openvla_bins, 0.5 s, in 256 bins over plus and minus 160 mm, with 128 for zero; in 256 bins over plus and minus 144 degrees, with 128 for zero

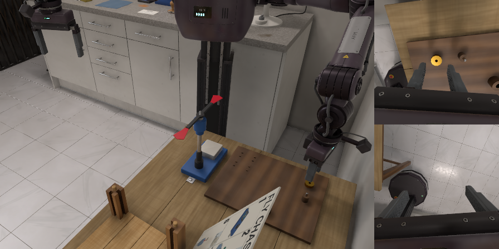R -383 -225 898, 1 80 60, -98 -10 15, 110. L 360 136 834, 1 80 60, -67 45 -59, 41. Base. Camera 1480, -1 -80 -60

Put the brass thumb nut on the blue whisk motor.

128 128 128 128 128 128 255 129 154 148 128 128 128 95 128 128 128
